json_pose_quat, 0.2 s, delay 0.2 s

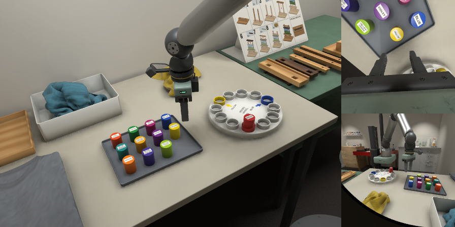R 390 -432 866, -1 0 -100, -49 -87 0, 50. Base. Camera 715 156 1361, -34 -73 -60, -87 48 -9
{"arm": {"position": [0.390, -0.432, 0.866], "rotation": [0.001, 0.967, -0.256, -0.003], "gripper": 0.050}, "base": [0.000, 0.000, 0.000]}

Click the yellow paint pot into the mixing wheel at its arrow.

{"arm": {"position": [0.423, -0.450, 0.841], "rotation": [0.002, 0.967, -0.256, -0.001]}}
